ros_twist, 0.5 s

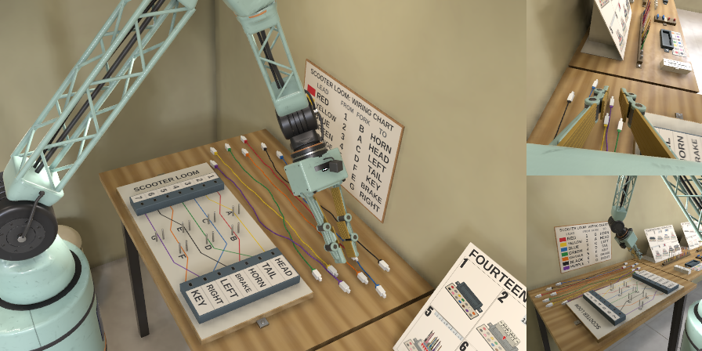R 692 -256 115, 5 -65 -76, -100 -8 0, 26. Camera 28 -967 1029, 42 69 -59, 87 -49 4

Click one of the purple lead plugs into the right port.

twist: {linear: {x: 0.000, y: 0.000, z: -0.072}, angular: {x: 0.00, y: 0.00, z: 0.00}}
gripper: {position: 0.027}
